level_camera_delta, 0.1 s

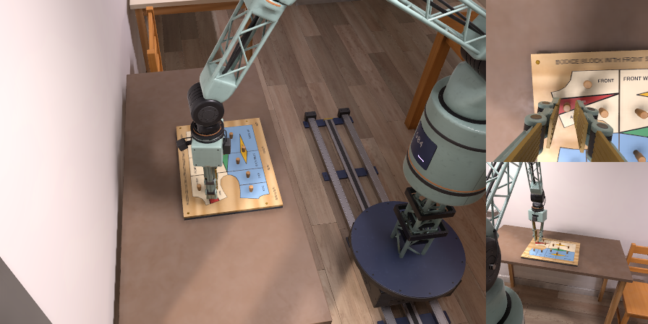R -93 1062 862, 0 100 0, 2 0 100, 26. Camera 1123, 0 74 68, 100 0 0

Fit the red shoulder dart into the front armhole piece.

R506467502500500500500
